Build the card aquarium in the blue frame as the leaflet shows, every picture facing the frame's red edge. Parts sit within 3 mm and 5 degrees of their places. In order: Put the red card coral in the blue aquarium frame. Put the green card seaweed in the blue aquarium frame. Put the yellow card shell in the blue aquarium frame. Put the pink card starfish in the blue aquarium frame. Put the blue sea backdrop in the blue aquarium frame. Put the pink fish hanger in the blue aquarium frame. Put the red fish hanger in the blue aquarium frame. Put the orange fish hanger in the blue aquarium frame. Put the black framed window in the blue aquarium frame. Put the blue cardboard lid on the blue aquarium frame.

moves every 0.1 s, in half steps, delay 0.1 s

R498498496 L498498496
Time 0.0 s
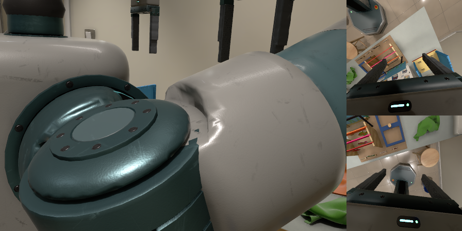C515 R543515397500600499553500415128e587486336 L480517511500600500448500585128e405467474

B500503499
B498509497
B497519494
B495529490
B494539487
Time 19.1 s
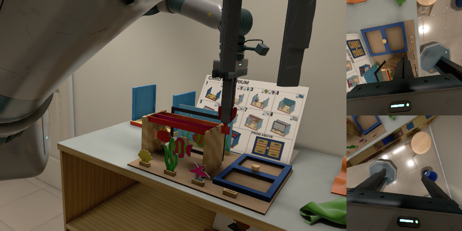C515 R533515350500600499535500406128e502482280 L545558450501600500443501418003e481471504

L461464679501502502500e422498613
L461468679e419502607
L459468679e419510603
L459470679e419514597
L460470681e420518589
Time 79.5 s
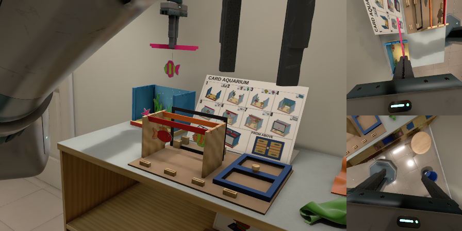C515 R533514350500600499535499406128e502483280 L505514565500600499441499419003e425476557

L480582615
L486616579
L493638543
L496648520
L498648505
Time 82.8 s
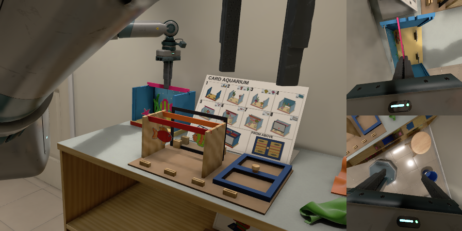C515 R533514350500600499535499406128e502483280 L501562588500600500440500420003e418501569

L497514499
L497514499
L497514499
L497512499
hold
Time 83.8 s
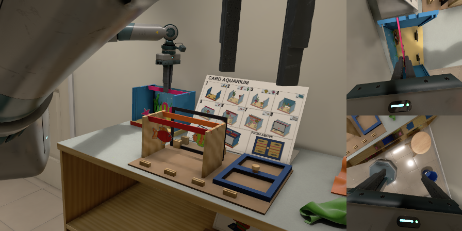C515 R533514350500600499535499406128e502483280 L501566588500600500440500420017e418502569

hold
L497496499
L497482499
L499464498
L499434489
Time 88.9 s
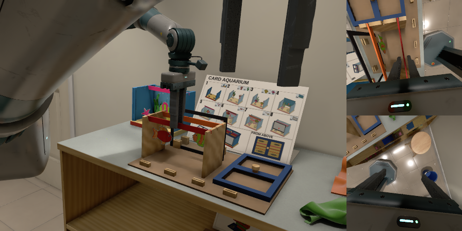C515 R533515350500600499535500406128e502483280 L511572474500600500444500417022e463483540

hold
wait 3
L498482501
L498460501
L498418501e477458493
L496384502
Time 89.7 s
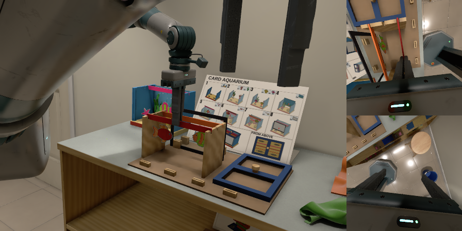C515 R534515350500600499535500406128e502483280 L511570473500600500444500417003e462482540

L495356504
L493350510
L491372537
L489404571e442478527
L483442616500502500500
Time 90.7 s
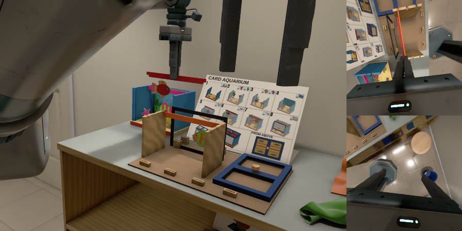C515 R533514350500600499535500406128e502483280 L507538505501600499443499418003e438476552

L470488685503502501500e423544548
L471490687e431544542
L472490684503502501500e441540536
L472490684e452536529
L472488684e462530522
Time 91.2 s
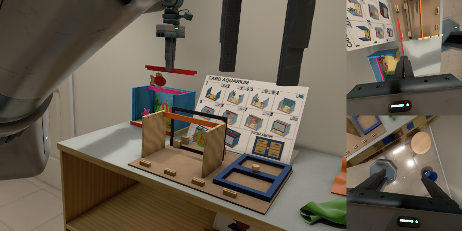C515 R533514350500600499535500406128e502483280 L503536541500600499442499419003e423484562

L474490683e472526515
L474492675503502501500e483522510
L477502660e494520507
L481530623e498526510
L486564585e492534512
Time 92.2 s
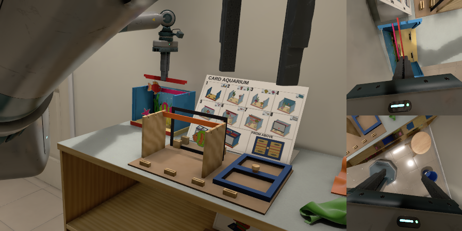C515 R533514350500600499535499406128e502483280 L497554583499600500441500419003e415498569

hold
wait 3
L499498498
hold
L498498496
L500498496
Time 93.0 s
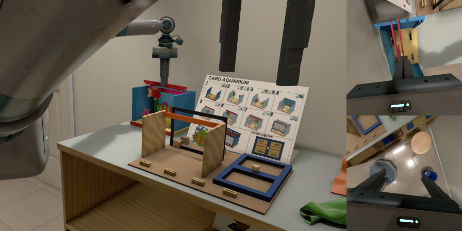C515 R533514350500600499535499406128e502483280 L497559583500600500441500419003e414501570

hold
hold
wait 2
L497500499
L497504499
L496508500
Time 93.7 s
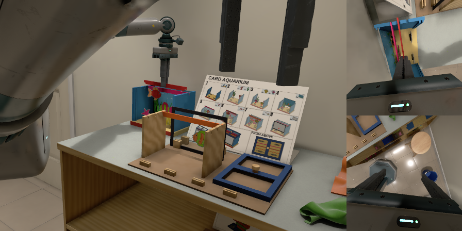C515 R533514350500600499535499406128e502483280 L498559582500600500441500419003e414501569

L497512499
L497514499
L497514499
L497514499
L497512499
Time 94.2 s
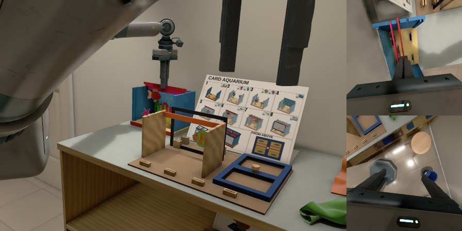C515 R533514350500600499535499406128e502483280 L497561582500600500441500419003e414502570

L499512498
L499512498
L499514498
L497514499
L497512499
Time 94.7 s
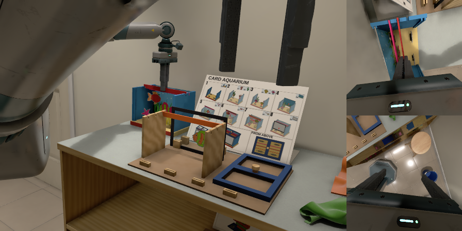C515 R533514350500600499535499406128e502483280 L497564582500600500441500419003e413503570

L497508497
hold
hold
L499500498
hold
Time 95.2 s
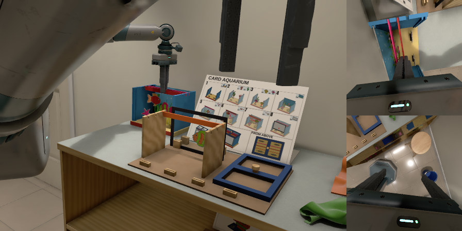C515 R533514350500600499535499406128e502483280 L497566582500600500441500419003e413504570

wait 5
L497500499500500500514
L497500499500500500508
hold
hold
L497488499
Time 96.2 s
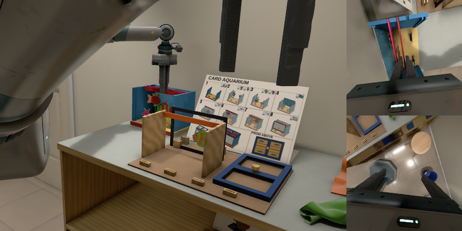C515 R533514350500600499535499406128e502483280 L497566582500600499441500419011e413504570

L497470499
L501442493
L504412480
L512404450500500500505e521452484
L524418412
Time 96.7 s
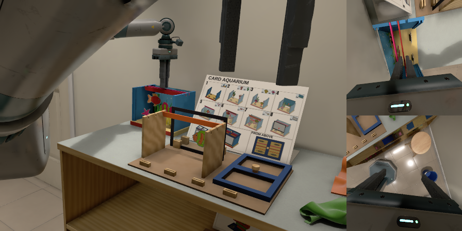C515 R533514350500600499535499406128e502483280 L498558581500600499441500420011e413502570

L535448374502498499500
L543476344
L547494329500498500500e560468477
L547502320498498501500e571466472
L549504319498498501500e581462465
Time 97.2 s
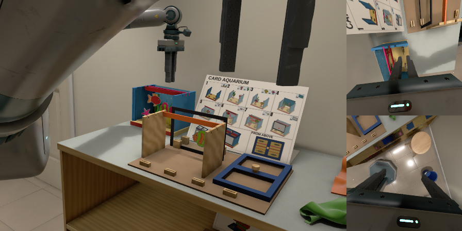C515 R533514350500600499535499406128e502483280 L505550556500600501441501419016e420494566

L548504317498498501505e589462459
L550506316497498499504e597462451
L550506316497498499500e601460443
L549508319
L549510319499496498500
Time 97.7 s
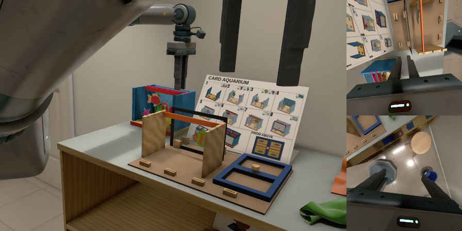C515 R533515350500600499535499406128e502483280 L515551521500600501443500418020e436486558

L543526335
L537550360
L525570401498500501505
L515572441e551524477
L505558473497500499497e529522491
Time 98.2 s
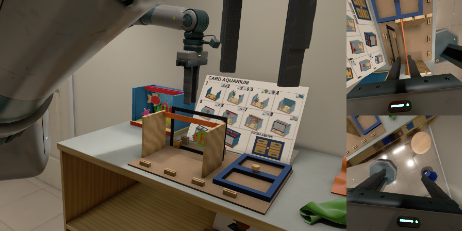C515 R533515349500600499535500406128e502483280 L523559493500600501444501417025e455483546

L500534491e511514499
Le504508500
hold
hold
hold
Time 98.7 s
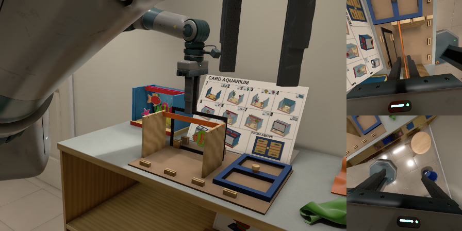C515 R533515350500600499535500406128e502483280 L523565491500600500444500417022e458485545

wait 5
L496498502
hold
hold
L497508503
L497518503
L496532502
L496538502
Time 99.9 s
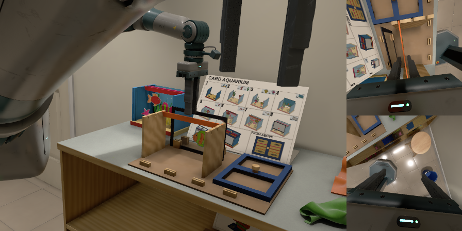C515 R533515350500600499535500406128e502483280 L523566491500600500444500417022e458486545

L496536502
L496530502
hold
hold
hold
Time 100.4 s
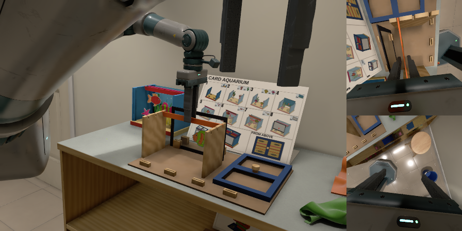C515 R533515350500600499535500406128e502483280 L523572491500600500444500417022e459489546

L498500501500500500478
hold
hold
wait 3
L498482501
L498460501
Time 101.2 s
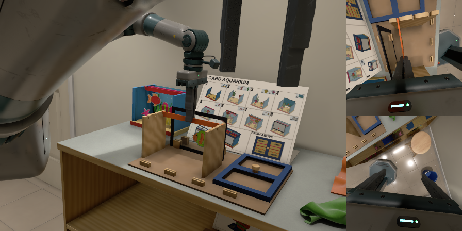C515 R533515350500600499535500406128e502483280 L523572491500600500444500417003e460489546

L498420501
L496384502e482444484
L495352502
L493336510
L485350533
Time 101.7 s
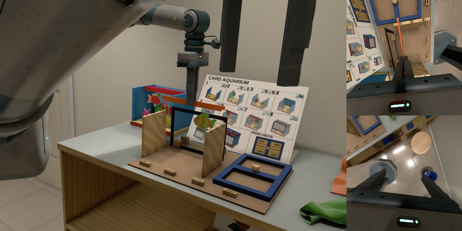C515 R533514350500600499535499406128e502483280 L523554491501600500444500417003e457482544

L474374564
L459416607500502500500e429488537
L449450640e414510557
L440474662500502500500e405526566
L437484670e405536566
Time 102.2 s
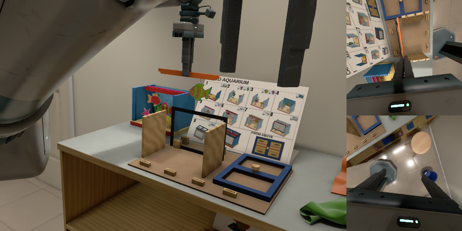C515 R533515350500600499535500406128e502483280 L518535508501600500443500418003e445476548

L436490672501502502500e408540559
L436492672e412542553
L436492672503502501500e418540546
L437490674503502501500e425538539
L435490675e434536533
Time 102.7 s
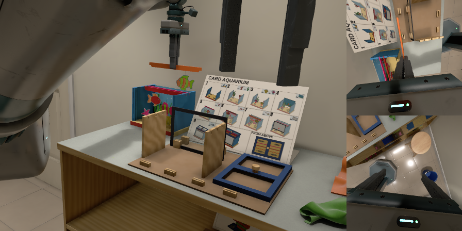C515 R533514350500600499535500406128e502483280 L506533541501600499442500418003e427483560

L436492672503502501500e442534527
L441500659503502501500e453532522
L450514637e466530518
L463548598503502501500e471536518
L477584561e475542518
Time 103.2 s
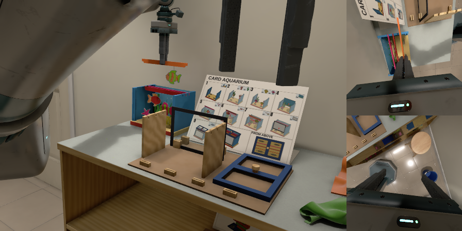C515 R533514350500600499535499406128e502483280 L495533572500600499441500419003e414490566

L487614530
L494626511
L497612503
L497586499
L497550499
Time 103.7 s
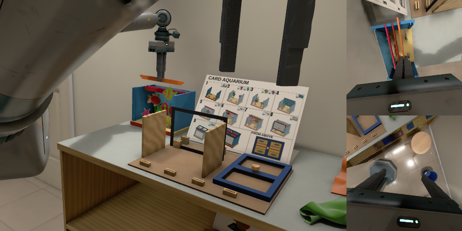C515 R533514350500600499535499406128e502483280 L493554578500600500441500420003e410499570

hold
hold
L499500498
hold
hold
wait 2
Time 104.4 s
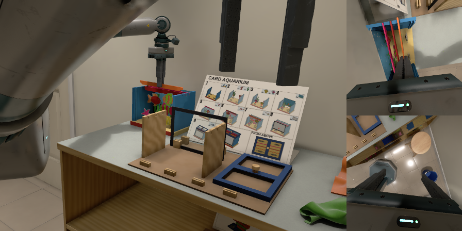C515 R533514350500600499535499406128e502483280 L493559578500600500441500420003e409502571

L498498496
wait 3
L499498498
L499502498
L499508498
L499512498
L497514499
L497512499
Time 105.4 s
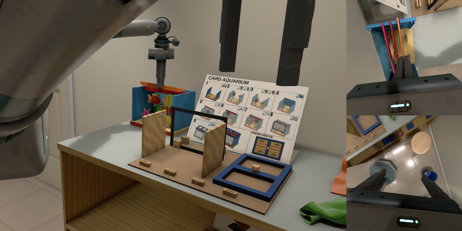C515 R533514350500600499535499406128e502483280 L493560577500600500441500420003e409502571

L497512497
L497512497
L497514499
L497514499
L497514499
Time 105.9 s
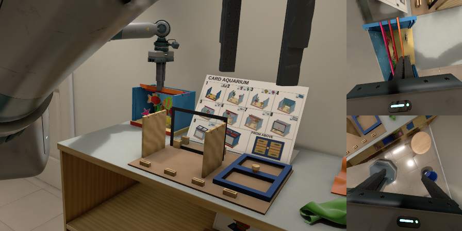C515 R533514350500600499535499406128e502483280 L493563577500600500441500420003e409504571

L499514498
L499514498
L499510498
hold
hold
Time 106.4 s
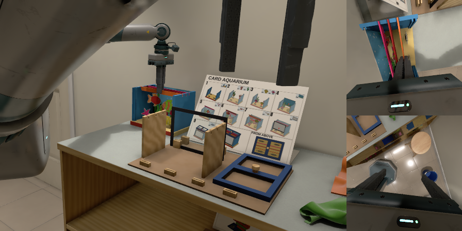C515 R533514350500600499535499406128e502483280 L493566577500600500441500420003e409505571

hold
L497498499500500500514
L497498499500500500508
hold
hold
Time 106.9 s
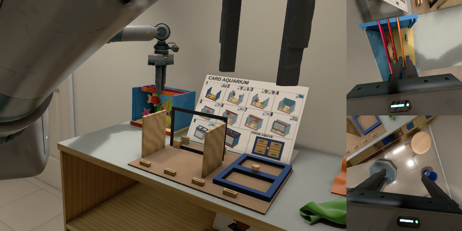C515 R533514350500600499535499406128e502483280 L493566577500600500441500420011e408505571

L497494499
L499480498
L502458495
L509432481e517466490
L518416459500500500503
L537426422
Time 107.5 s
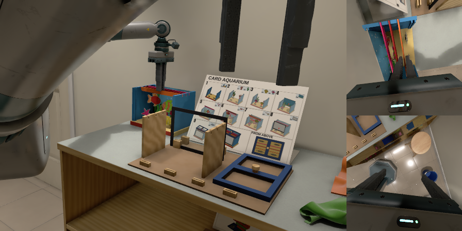C515 R533514350500600499535499406128e502483280 L494561577500600500441500419011e409503571

L556448386500498500500
L569476358e579460475
L576494344500498500504e590462470
L580502338500498500500e597458462
L581506335
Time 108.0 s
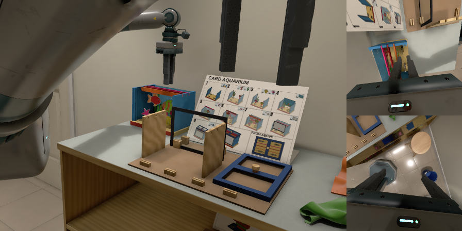C515 R533514350500600499535499406128e502483280 L504552556500600501441500419018e420495567

L581506335499498498500
L580506334497498499504
L581506335497496499500e620472434
L578508339e619474428
L569520358e607482431
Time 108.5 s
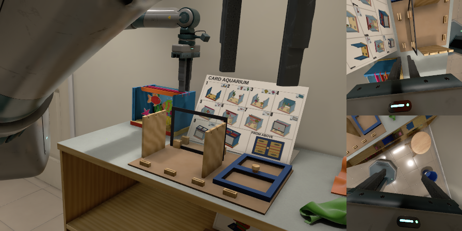C515 R533514350500600499535499406128e502483280 L520553525500600501443500418022e441488557

L556532382
L537544422
L519546456499500498505
L507534481
L499518494499500498497
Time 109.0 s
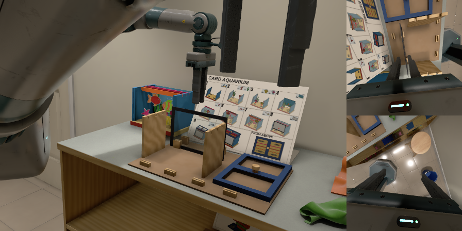C515 R534515349500600499535500406128e502483280 L531559503500600501444500417027e457487546

hold
hold
hold
hold
hold
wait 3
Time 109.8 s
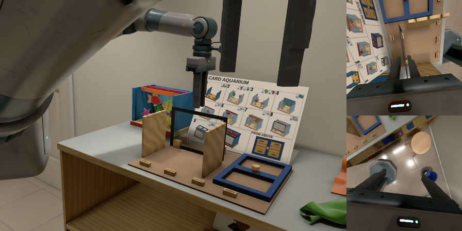C515 R533515350500600499535500406128e502483280 L531562502500600500444500417024e458488547

hold
L497500503
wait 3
L498500501
L498514501
L498534501
L498558501
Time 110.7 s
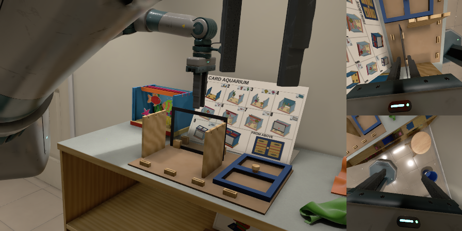C515 R533515350500600499535500406128e502483280 L531563503500600500444500417024e458488547

L498574501
L496570502
L496554502
L496532500
hold
